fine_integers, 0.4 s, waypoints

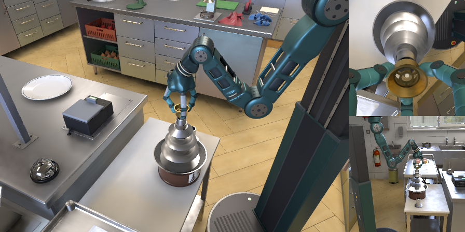R 416 -133 331, -3 9 -100, -76 64 8, 38, tips 0 -29 152, 24 14 151, -22 13 151. Base. Camera 652 547 881, -23 -75 -62, -96 28 2
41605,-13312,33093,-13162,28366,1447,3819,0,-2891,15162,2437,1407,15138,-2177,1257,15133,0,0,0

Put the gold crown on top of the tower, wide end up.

41647,-13425,32240,-13224,28526,1291,2301,100,-1808,14772,1439,108,14640,-1977,857,14988,-4,0,1
